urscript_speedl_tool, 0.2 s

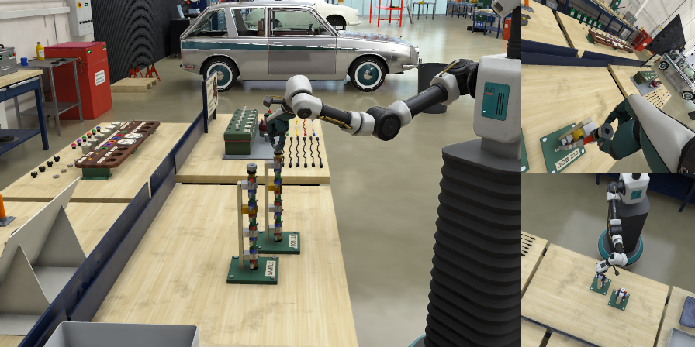R 47 483 1701, 1 100 0, -52 0 85, 15, tips 15 25 124, 15 65 126, 6 45 62, -10 43 56, -22 42 51. Base. Camera 1587, 0 32 95, 100 1 0

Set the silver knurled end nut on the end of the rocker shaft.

speedl(in_tool([0.000, 0.002, -0.001, -0.01, 0.01, 0.02]), a=5)
rq_move(254)
set_thumb([0.000, 0.000, 0.000])
set_index([0.000, 0.000, 0.000])
set_middle([0.000, 0.000, 0.000])
set_ring([0.000, 0.000, 0.000])
set_little([0.000, 0.000, 0.000])
set_base([0.000, 0.000, 0.00])
